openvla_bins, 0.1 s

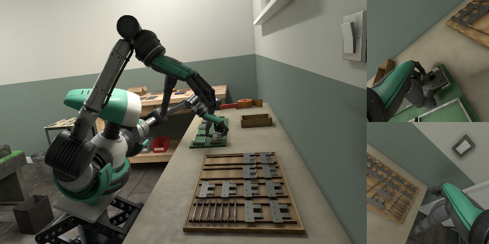R 9 -30 638, 12 96 25, 97 -6 -22, 96, tips 15 -12 123, 21 106 124, 4 106 125, -13 107 122, -28 104 102. L 170 79 1333, 13 97 21, -98 9 20, 26, tips 17 -18 107, 17 -74 107, 6 -44 65, -10 -42 57, -22 -41 52. Base. Camera 1304, -13 -96 -25

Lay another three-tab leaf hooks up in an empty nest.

128 128 128 128 128 128 255 128 128 128 128 128 128 128 128 128 128 128 128 128 128 128 128 129 128 128 128 128 29 128 128 128 128 128 128 128 128 128 128 128 128 128 128 128 128 128 128
